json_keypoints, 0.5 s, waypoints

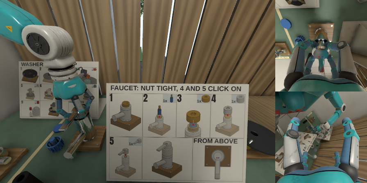R 319 -104 559, -23 87 -43, 92 33 18, 126, tips 0 -73 123, 72 0 123, 0 72 123, -72 0 123. L 333 302 161, 0 0 -100, 88 -47 0, 33, tips 0 22 122, 23 0 122, 0 -24 122, -24 0 122. Base. Camera 159 29 396, 81 28 -52, 33 -94 0
{"right": {"points": [347.0, -209.1, 610.9, 251.8, -128.6, 546.1, 387.0, -79.9, 572.9], "thumb": [0.0, -72.6, 123.2], "index": [72.4, 0.0, 123.3], "middle": [0.0, 72.4, 123.3], "ring": [-72.4, 0.0, 123.3]}, "left": {"points": [332.8, 301.5, 281.4, 356.4, 289.4, 161.4, 309.4, 314.4, 161.4], "thumb": [0.0, 22.2, 121.5], "index": [23.0, 0.0, 121.9], "middle": [0.0, -24.4, 122.2], "ring": [-23.8, 0.0, 122.0]}, "base": [0.0, 0.0, 0.000]}

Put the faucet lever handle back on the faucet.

{"right": {"points": [349.6, -208.1, 610.7, 254.3, -127.7, 546.0, 389.5, -79.0, 572.5]}, "left": {"points": [333.3, 302.2, 286.2, 349.4, 293.8, 166.0, 315.4, 311.8, 166.4], "thumb": [0.0, -10.9, 98.6], "index": [-19.1, 0.0, 87.1], "middle": [0.0, 19.8, 86.1], "ring": [19.9, -3.0, 86.6]}, "base": [0.2, 0.0, 0.001]}
